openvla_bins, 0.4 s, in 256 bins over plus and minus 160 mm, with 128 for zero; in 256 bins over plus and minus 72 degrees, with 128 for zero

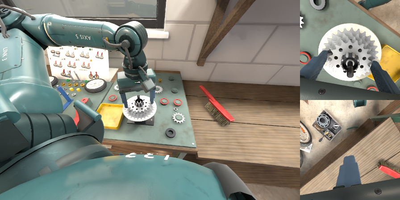R 406 104 174, 0 71 71, -84 -39 39, 0. L -41 8 377, 0 71 71, -97 16 -16, 87. Base. Head 33 45. Camera 391, 0 -71 -71

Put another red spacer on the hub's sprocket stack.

128 128 128 128 128 128 0 129 101 103 128 128 128 124 128 128 128 128 128
